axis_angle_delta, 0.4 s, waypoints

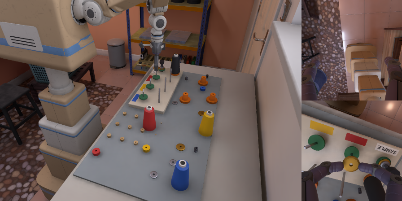R 201 -471 958, 0 0 -100, 96 29 0, 26, tips 0 -23 130, 0 20 131. L 454 134 1057, 0 0 -100, 0 -100 0, 126, tips 0 75 146, 0 -74 147. Base. Camera -722 -784 1480, 75 28 -60, 35 -94 0

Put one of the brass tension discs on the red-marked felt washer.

right position: 0.0 0.0 -0.2; rotation: 0.52 0.82 0.22 0.5; gripper: 1.1; thumb: 0.0 0.6 -0.3; index: 0.0 -0.9 -0.4
left position: 0.0 0.0 0.0
base: 0.0 0.0 0.0
